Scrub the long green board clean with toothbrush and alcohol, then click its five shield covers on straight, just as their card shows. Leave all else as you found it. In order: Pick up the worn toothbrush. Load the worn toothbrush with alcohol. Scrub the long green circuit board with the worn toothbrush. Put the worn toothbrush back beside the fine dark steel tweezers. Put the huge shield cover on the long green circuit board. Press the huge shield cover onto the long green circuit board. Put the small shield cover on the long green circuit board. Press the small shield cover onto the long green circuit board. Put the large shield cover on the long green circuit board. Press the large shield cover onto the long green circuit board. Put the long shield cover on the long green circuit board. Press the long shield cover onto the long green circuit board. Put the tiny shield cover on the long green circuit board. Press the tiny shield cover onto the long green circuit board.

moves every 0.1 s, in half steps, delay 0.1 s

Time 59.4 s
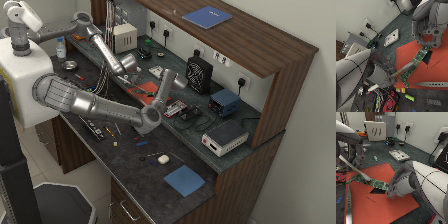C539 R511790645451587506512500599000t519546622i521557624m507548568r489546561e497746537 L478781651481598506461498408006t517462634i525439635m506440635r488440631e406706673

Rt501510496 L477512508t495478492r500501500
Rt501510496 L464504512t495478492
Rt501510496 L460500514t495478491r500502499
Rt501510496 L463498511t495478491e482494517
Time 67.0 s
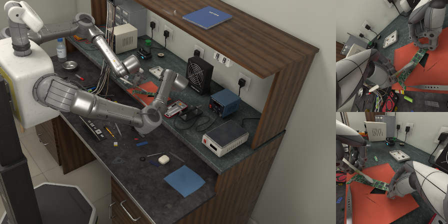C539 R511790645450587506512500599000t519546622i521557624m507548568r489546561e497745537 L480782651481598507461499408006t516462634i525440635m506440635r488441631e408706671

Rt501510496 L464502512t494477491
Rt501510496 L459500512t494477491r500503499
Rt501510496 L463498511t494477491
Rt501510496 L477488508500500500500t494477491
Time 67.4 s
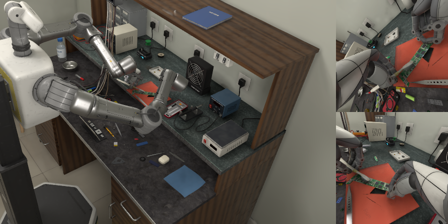C539 R511790645451587506512500599000t519546622i521557624m507548568r489546561e497746537 L474783652482598507461499408006t516462634i525440635m506440635r488441631e404707675

Rt501510496 L493478503t494477491
Rt501510496 L512476503499500498500t494477491
Rt501510496 L527478505497500495500t494477491m501506497
Rt501510496 L534480506497500493500t494477491e506488495
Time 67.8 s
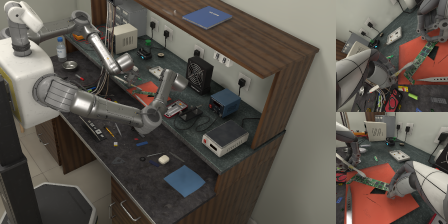C539 R511790645451587506512500599000t519546622i521557624m507548568r489546561e497746537 L473780654482598507461499408006t516462634i525439635m506440635r488441631e401705677

Rt501510496 L531480505497500493500t494477491m500506497
Rt501510496 L521484503497500495500t494477491
Rt501510496 L512490503t494477491
Rt501510496 Lt494477491
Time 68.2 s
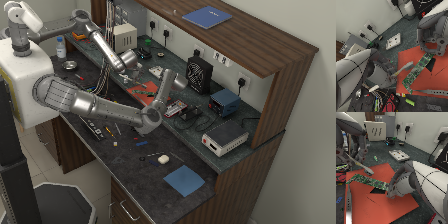C539 R511790645451587506512500599000t519546622i521557624m507548568r489546561e498746537 L480776655487599504461499408006t516462634i525439635m506440635r488441631e403703676

Rt501510496 L500498500501500497500t494477491
Rt501510496 Lt494477491
Rt501510496 Lt494477491
Rt501510496 Lt494477491
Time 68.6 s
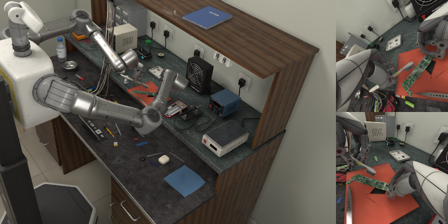C539 R511790645451587506512500599000t519546622i521557624m507548568r489546561e497746537 L481776655488599505461499408006t516462634i525439635m506440635r488441631e403703676

Rt501510496 Lt494477491
Rt501510496 Lt494477491
Rt501510496 Lt494477491r500503499
R497500499t501509496i501491495 L495496498t494477491
R497490499t500503498i500497497m500499503r500499502 L487486491t494477491
R495474498501502502500t498492500i499507499m500500506r500498507 L474476481497502497500t494477491
R488448492503504505500t497485500i498513500m500498509r500497508 L455462466490504487500t494477491
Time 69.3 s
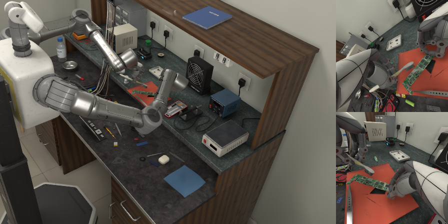C539 R511789645450587506512500599000t519545622i521558623m507548570r489545562e498746537 L479775654488599504461499408006t516462634i525439635m506440635r488441631e403702676

R475438483508508512500i498512501m500499508r500498507 L441458454481506473500t494477491
R454456466514518525500i498507501m500500506r500500504 L443470458469510457500t494477491e405516562
R435484455519526537500 L455488464460514446500t494477491
R429500447523530545500 L462498469454516440500t494477491
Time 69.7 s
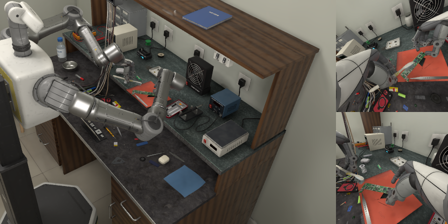C539 R504779641441579517522495598011t517531622i518570624m507547580r489543571e499748528 L470768645511599488454495411006t516462634i525439635m506440635r488441631e390702685

R428506445525530546500 L464500470454518438500t494477491
R426506446525530546500e434578400 L464502470453518436500t494477491
R425506447524530546500 L463502468453518436500t494477491
R422508446524530546500 L465504468453516436500t494477491r501503499e350634477
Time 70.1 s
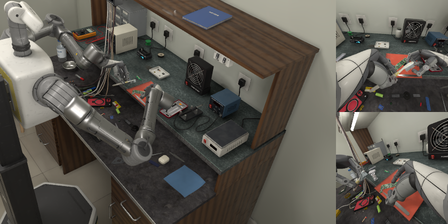C539 R489779631427554543545489589012t516531622i518571624m507547580r489544571e488764505 L465767637547576456441491420006t516462634i525439635m506440635r488441631e361720694

R422508446524532546500 L467506467454516433500t494477491m500505498e357654447
R423508448525530544500 L469508466455518435500t494477491e367678407
R427506452524528542500 L469512466457516441500t494477491r500504498
R435506460521524536500 L474512472463512449500t494477491
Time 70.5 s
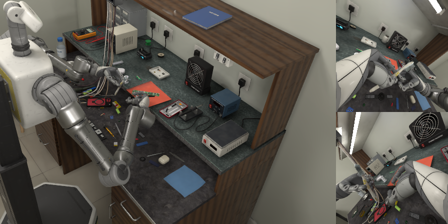C539 R474779621428522565566493575012t516531622i518571624m507547580r489544571e467779487 L459765629565532431428496431006t516462634i525439635m507440635r489441631e332750685

R447504467516520530500 L479512479469510457500t494477491
R465502477512514521500 L487508486478506471500t494477491r500503499
R481502487508508512500 L494506492484502481500t494477491
R491500495 Lt494477491
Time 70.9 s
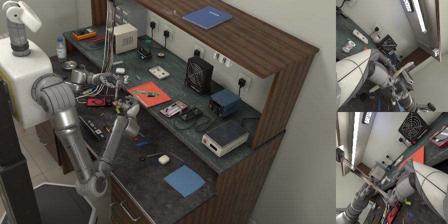C539 R465779615435502576576499565012t516531622i518571624m507547580r489544571e444789480 L456766625564502424424503436006t516462634i525439635m507440635r488442631e319778658

R497500497501500502500 Lt494477491
Lt494477491
Lt494477491
R497498499 Lt494477491
L497498499t494477491
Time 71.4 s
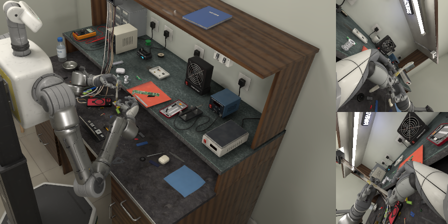C539 R464779615435500576576500565012t516531622i518571624m507547580r489544571e442789479 L456766625565498424424504435006t516462634i525439635m507440635r488441631e319782652

Lt494477491
Lt494477491
Lt494477491
Lt494477491
L499498498t494477491
L500498496t494477491
Lt494477491
L499498498t494477491
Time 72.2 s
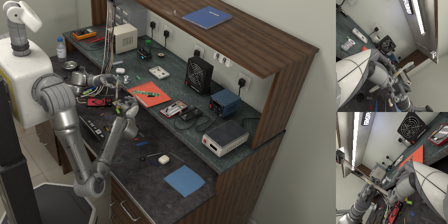C539 R464779615435500576576500565012t516531622i518571624m507547580r489544571e442789479 L456766624565498424424504435006t516462634i525439635m507440635r488441631e319782652

Lt494477491
Lt494477491
R496500502501500502500 Lt494477491r500504498
R490500507 Lt494477491
R483500516501500502500 Lt494477491
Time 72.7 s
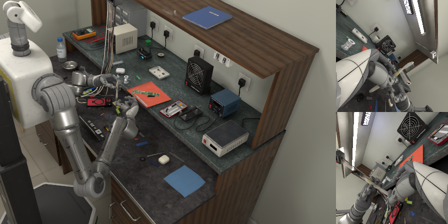C539 R464779615435500576576500565012t516531622i518571624m507547580r489544571e442789479 L456766624565498424424504435006t516462634i525439635m507440635r488442631e319782652

R474500525502500504500 Lt494477491r501503499
R470500531 Lt494477491
R469498532 Lt494477491
R475498527 Lt494477491r500504498
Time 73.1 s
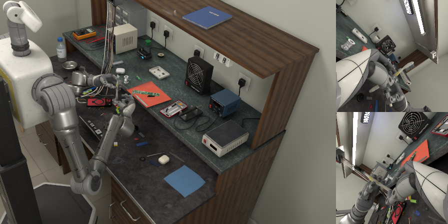C539 R459779621435498576576501565012t516531622i518571624m507547580r489544571e438792485 L456766625565498424424504435006t516462634i525439635m507440635r489441631e319782652

R482498517 Lt494477491
R489498510 Lt494477491
Lt494477491r500503499
Lt494477491
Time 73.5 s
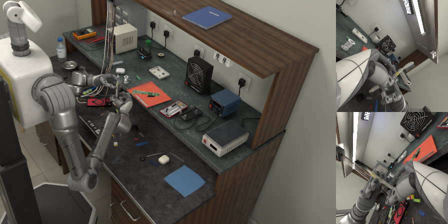C539 R455779624435498576576501565012t516531622i518571624m507547580r489544571e433794490 L456766625565498424424504435006t516462634i525439635m507440635r489442631e319782652

Lt494477491
Lt494477492
Lt494477492
Lt494477491
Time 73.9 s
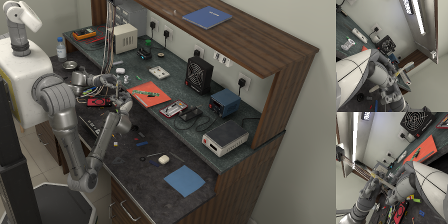C539 R456779624435498576576501565012t516531622i518571624m507547580r489544571e433794490 L456766625565498424424504435006t516462634i525439635m507440635r489441631e319782652

R501500497 Lt494477491
Lt494477491
R501498497 Lt494477491
Lt494477491
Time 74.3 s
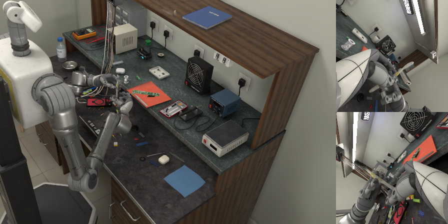C539 R456779624435498576576501565012t516531622i518571624m507547580r489544571e434794490 L456766625565498424424504435006t516462634i525439635m507440635r489441631e319782652

Lt494477491
Rt500501501i500497500 Lt494477491
Rt501504501i501495500 Lt494477491
Rt501505500i501495500 Lt494477491
Rt501506500i500494500 Lt494477491
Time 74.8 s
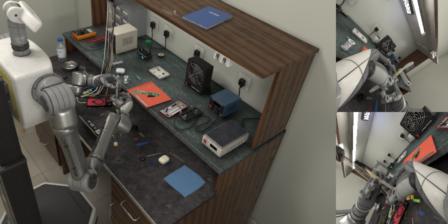C539 R456779624435498576576501565008t517533623i519567624m507547580r489544571e434794490 L456766625565498424424504435006t516462634i525439635m507440635r489441631e319782652

Rt501506500i500495500 Lt494477491r500504498
Rt501505500i501494500 Lt494477491
Rt500501500i501494500 Lt494477491
Rt500502499i500498499 Lt494477491r500503498
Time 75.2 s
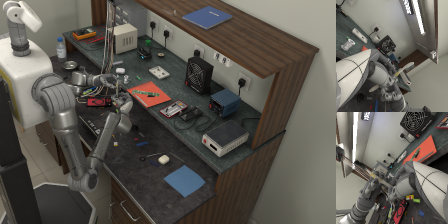C539 R456779624435498576576501565000t518538623i519562625m507547580r489544571e434794489 L456766625565498424424504435006t516462634i525439635m507440635r488441631e319782652

Rt501507498i501496497m500500498r500500499 Lt494477491
Rt501511496i501493495m500500496r500500497 Lt494477491
Rt501512496i501491495r500500497 Lt494477491r500502499
Rt501511496i501490495m500500497r500500497 Lt494478491
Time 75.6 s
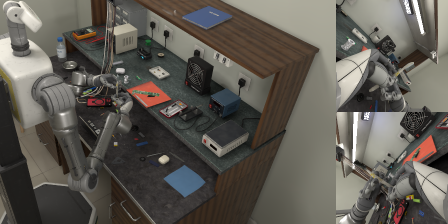C539 R456779624435498576576501565000t518540622i519561624m507547577r489544569e434794490 L456766625565498424424504435006t516462634i525439635m507440635r488441630e319782652

Rt501511496m500500497r500500497 Lt494478491
Rt501510496m500500497r500500497 Lt493478491
Rt501510496m500500497r500500497 Lt494478491
Rt501510496m500500497r500501497 Lt495484495i499508497m500504499r500502499
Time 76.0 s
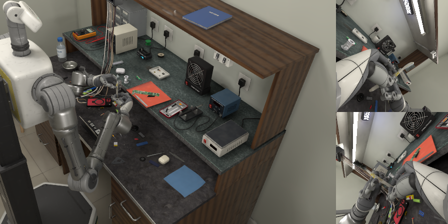C539 R456779624435498576576501565000t518540622i519561624m507547574r489544565e434794490 L456766625565498424424504435006t517462634i525439635m507440635r488441630e319782652

Lt498495499i500502500m500501500r500501500
Rt501510496m500500497r500501497 Lt500501500i500499500m500499500r500499500
hold
Lt500500499i500499499m500499499r500499500
